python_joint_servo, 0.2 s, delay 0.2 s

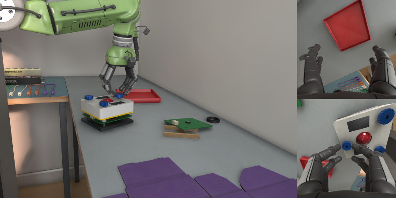R joints -45 4 33 65 147 127 -42, 360 155 97, -15 15 -98, -72 -70 0, 26, tips 18 -21 146, 18 21 147, -18 21 146, -18 -22 146. L joints 49 -35 70 76 58 -146 100, 298 445 170, 0 0 -100, 0 -100 0, 126, tips 18 74 147, 18 -74 147, -18 -74 147, -18 74 147. Torso joints 771. Base. Camera 632 -545 270, -22 94 -26, 97 24 4
right.servo_j([-0.785, 0.063, 0.572, 1.143, 2.568, 2.214, -0.731])
right.gripper.move(0.026)
right.move_thumb(0.018, -0.021, 0.146)
right.move_index(0.018, 0.021, 0.147)
right.move_middle(-0.018, 0.021, 0.146)
right.move_ring(-0.018, -0.022, 0.146)
left.servo_j([0.848, -0.606, 1.226, 1.329, 1.016, -2.542, 1.740])
left.gripper.move(0.126)
left.move_thumb(0.018, 0.074, 0.147)
left.move_index(0.018, -0.074, 0.147)
left.move_middle(-0.018, -0.074, 0.147)
left.move_ring(-0.018, 0.074, 0.147)
torso.move(0.771)
base.move(0.000, 0.000, 0.000)

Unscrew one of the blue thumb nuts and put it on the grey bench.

right.servo_j([-0.785, 0.065, 0.563, 1.142, 2.578, 2.196, -0.722])
right.gripper.move(0.019)
right.move_thumb(0.018, -0.016, 0.146)
right.move_index(0.018, 0.020, 0.146)
right.move_middle(-0.018, 0.013, 0.146)
right.move_ring(-0.018, -0.014, 0.146)
